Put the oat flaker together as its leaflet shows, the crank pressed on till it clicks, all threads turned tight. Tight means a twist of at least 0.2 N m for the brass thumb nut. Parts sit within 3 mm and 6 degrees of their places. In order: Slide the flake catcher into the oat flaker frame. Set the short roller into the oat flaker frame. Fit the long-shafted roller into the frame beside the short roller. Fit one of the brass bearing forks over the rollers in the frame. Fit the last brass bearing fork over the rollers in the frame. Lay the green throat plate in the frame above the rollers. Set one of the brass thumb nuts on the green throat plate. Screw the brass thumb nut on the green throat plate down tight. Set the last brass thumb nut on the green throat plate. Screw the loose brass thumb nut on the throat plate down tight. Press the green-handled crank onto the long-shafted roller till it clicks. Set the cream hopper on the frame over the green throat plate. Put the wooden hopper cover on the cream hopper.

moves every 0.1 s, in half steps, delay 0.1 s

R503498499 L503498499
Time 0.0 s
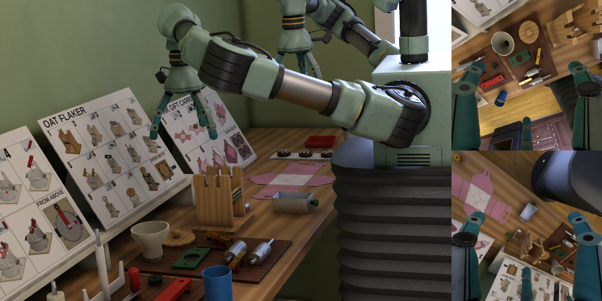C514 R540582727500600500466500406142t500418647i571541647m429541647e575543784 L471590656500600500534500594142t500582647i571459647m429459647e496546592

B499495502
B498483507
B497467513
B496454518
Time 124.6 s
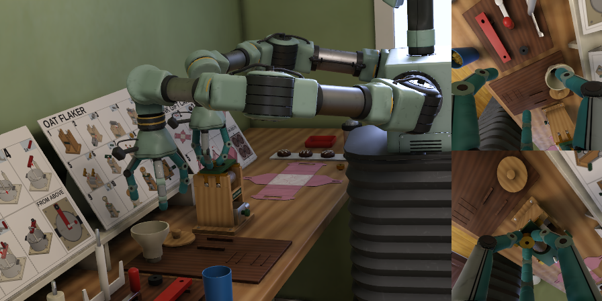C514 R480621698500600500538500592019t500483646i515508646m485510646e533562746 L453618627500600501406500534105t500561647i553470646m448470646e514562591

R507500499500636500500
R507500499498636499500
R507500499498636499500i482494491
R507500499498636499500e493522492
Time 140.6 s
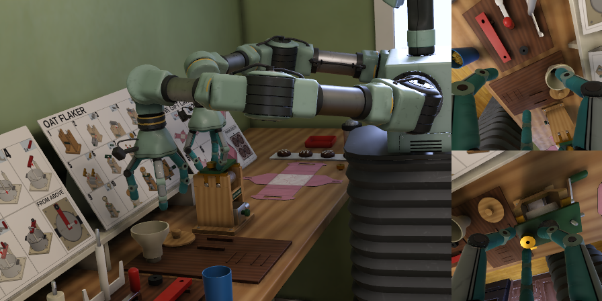C514 R480622698500600500590500544042t500471647i525514646m475514646e533563746 L453618627500600501406500534105t500561647i553470646m448470646e514562591

R506498501500356500500
R504498502500356500500
R504498502500356500500t500504500i497498500m503499500e498502490
R504498502500356500500t500504499i496498499m504498499
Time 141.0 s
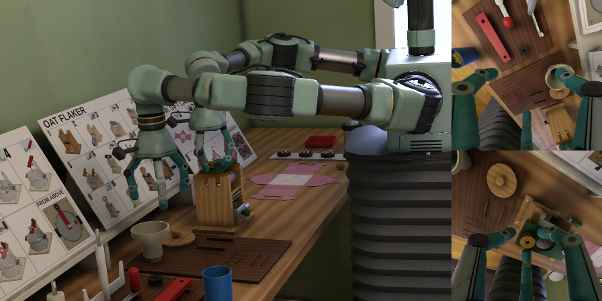C514 R480622698500600500529500596041t500471647i525514646m475514646e533561745 L453618627500600501406500534105t500561647i553470646m448470646e514562591

R504498502500354500500t500503500i498499500m502499500
R504498502500354500500t500504499i496498499m504497499
R504496502500356500500t500508497i490494496m510494496
R504496502500356500500t500499500i500500501m500500501
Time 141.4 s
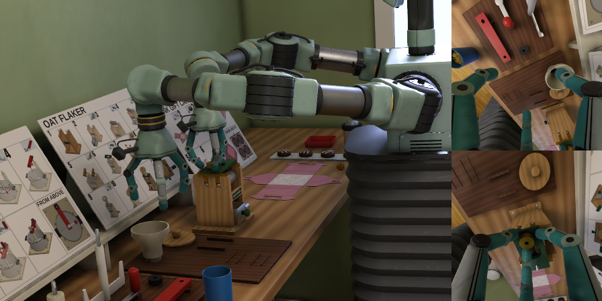C514 R480622698500600500449500586029t500477646i520511645m481511645e533560745 L453618627500600501406500534105t500561647i553470646m448470646e514562591

R504496502500356500500t500502501i500500501m501500501
R504498500500354500500t500501502i500500502m496502502
R504498502500362500500
R504498502500402500500t500505500i497498500m498501500
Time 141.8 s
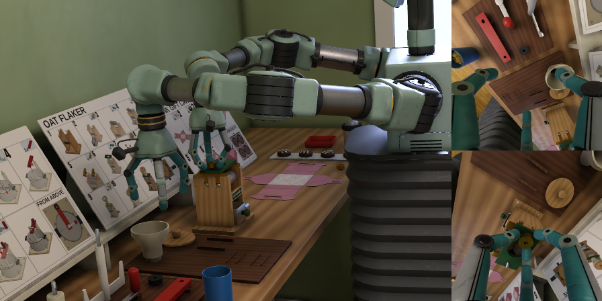C514 R480622698500600500402500521027t500479647i518510646m479511647e534559744 L453618627500600501406500534105t500561647i553470646m448470646e514562591

R505498503500446500500t500505500i496498500m499501500
Rt500501500i496498500
R503498504i496498500
Ri496498500
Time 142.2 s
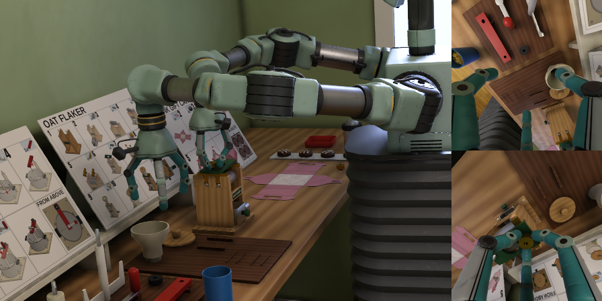C514 R480622698500600500400500497025t500481647i515509647m479512646e534558744 L453618627500600501406500534105t500561647i553470646m448470646e514562591

Rt500505498i497498498m504498499
Rt500510496i493496496m508495497
R505498504500526500500t500517492i484492490m517490491
R503498504500570500500t500526486i473485480m526485483
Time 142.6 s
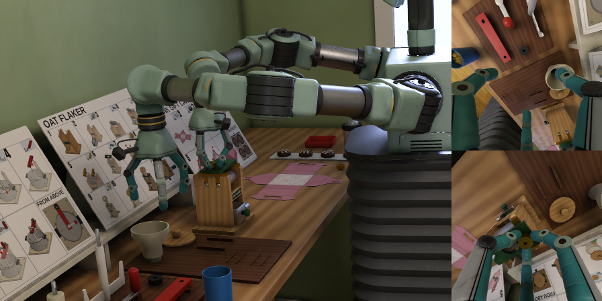C514 R480622698500600500400500499019t500482647i514507646m483510645e534558744 L453618627500600501406500534105t500561647i553470646m448470646e514562591

R503496504499612502500t500531480i466481471m532481475
R503496504499636502500e495516497
R503496504499644502500
R503496504500646500500t500529481m530479475
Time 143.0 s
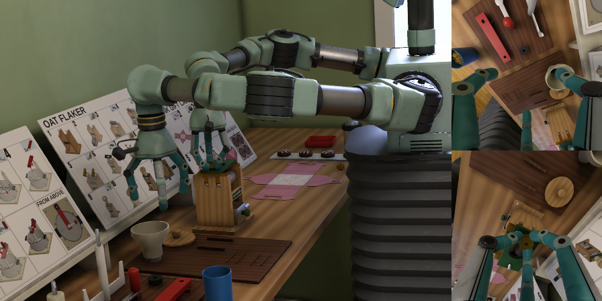C514 R480622698500600500421500562017t500485646i513506645m485512644e533560745 L453618627500600501406500534105t500561647i553470646m448470646e514562591

R505494504500646500500t500528482i466484472
R505494504500646500500
R505494503500646500500
R505494503500646500500i465485471m529477475
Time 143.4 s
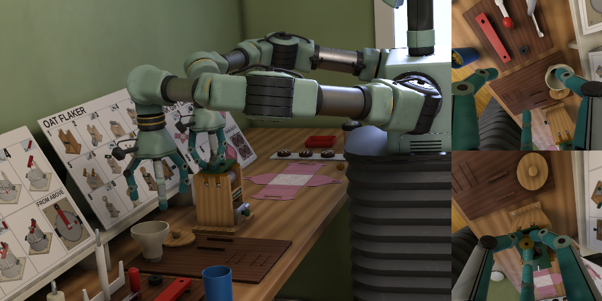C514 R479622698500600500493500600017t500485646i514505645m485512644e533561745 L453618627500600501406500534105t500561647i553470646m448470646e514562591

R506494501500646500500
R506494501500646500500e495522496
R507494499500646500500
R507496499500646500500
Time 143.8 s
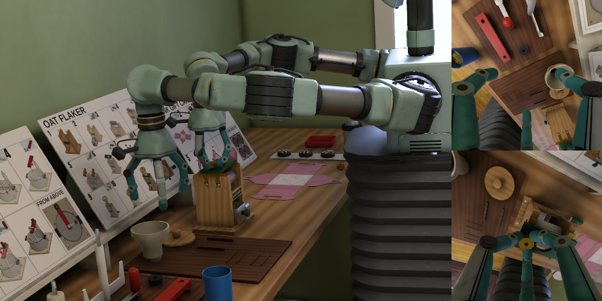C514 R479622699500600500569500572017t500485646i513506645m484511644e533563746 L453618627500600501406500534105t500561647i553470646m448470646e514562591

R508496497500644500500
R506494496500644500500
R506494496500644500500
R504494495500644500500i465485471m529477475
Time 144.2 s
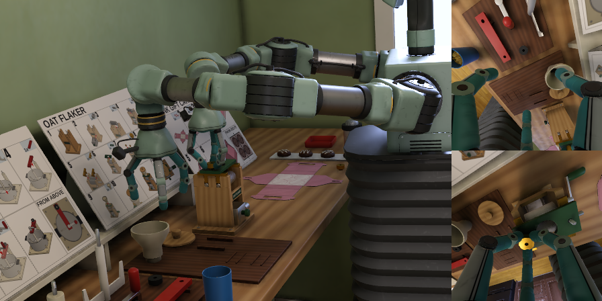C514 R480622699500600500600500508017t500485645i513506645m484511644e533565746 L453618628500600500406500534105t500561647i553470646m448470646e514562591

R504494495499644502500
R503494495499644502500
R503494495499646502500
R501494494499646502500
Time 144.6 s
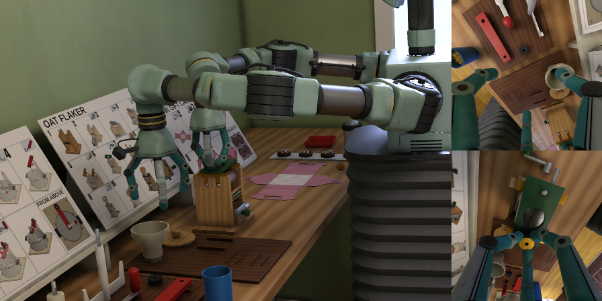C514 R480622699500600500574500432017t500485646i513506645m484511644e532567747 L453618628500600500406500534105t500561647i553470646m448470646e514562591

R500494496499646502500i464486471m529476475e494526490
R500494496499644502500
R497494496499644502500
R497496496499644502500
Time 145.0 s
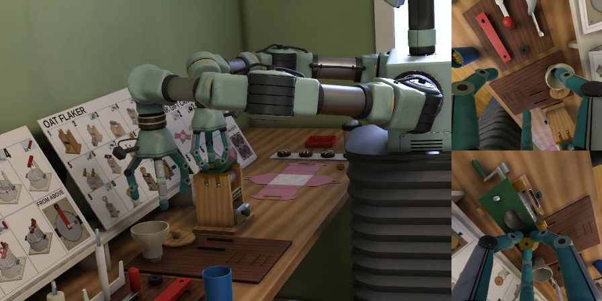C514 R481622699500600500489500401017t500484646i513507645m483510644e531571747 L453618627500600501406500534105t500561647i553470646m448470646e514562591

R496494498499644502500t500515492i480492488m516487490
R497494501499644502500t500501500i500499500m501500500
Rt500499500i501501500m499501500
R498496504499508502500t500499499i502502500m498502500
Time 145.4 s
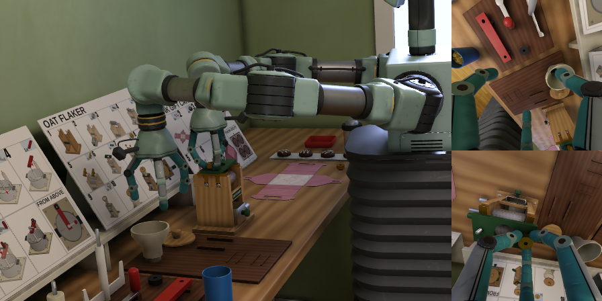C514 R480622698500600500422500437021t500481647i516506646m483511645e531574746 L453618627500600501406500534105t500561647i553470646m448470646e514562591

R501496503500424500500t500498499i502503500m497502500
R503496504500374500500t500493499i507507500m492504501
R503496504500358500500t500491500i510508500
R505498503499354502500t500492500m496502501
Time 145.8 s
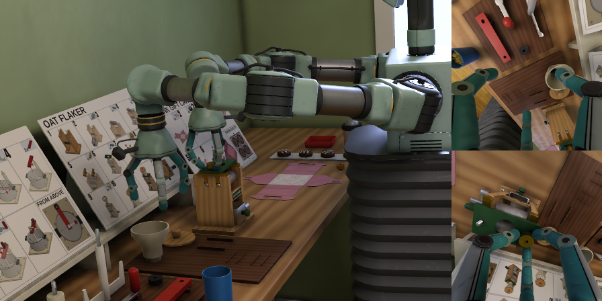C514 R480622699500600500455500411032t500476646i520510646m478513645e531572746 L453618627500600501406500534105t500561647i553470646m448470646e514562591

R506498501499354502500t500496501i504503501
R506498501500356500500m500500501
R504496502500356500500
R502496501500356500500t500501500e503490490
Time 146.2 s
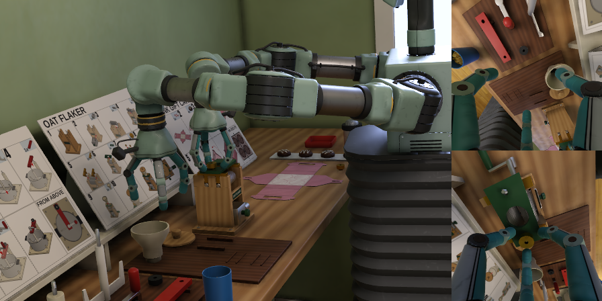C514 R480622699500600500545500411043t500470647i526515647m475514647e532568747 L453618627500600501406500534105t500561647i553470646m448470646e514562591

R504496502500356500500
R504498502500356500500
R504496502500356500500m499500500
R504498502500354500500
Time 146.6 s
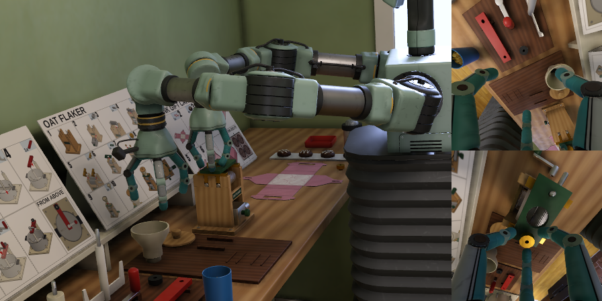C514 R480622699500600500596500472042t500471647i525515647m475514647e532565746 L453618627500600501406500534105t500561647i553470646m448470646e514562591

R504498502500354500500
R504498502499354502500
R504496502499356502500
R505496503500356500500
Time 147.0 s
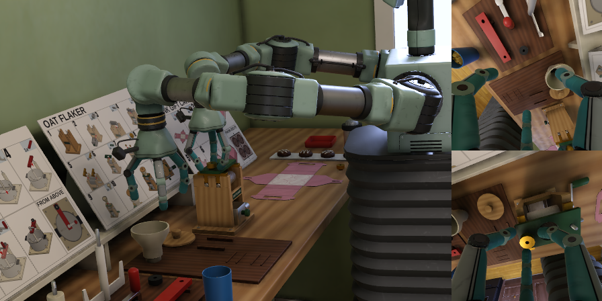C514 R480622698500600500585500553042t500471647i525515647m475514647e533563746 L453618627500600501406500534105t500561647i553470646m448470646e514562591

R505496503500356500500
R504496502500356500500e500500491
R504498502500356500500t500503499i496498499m504498499
R504498502500356500500t500511496i486492494m514492494
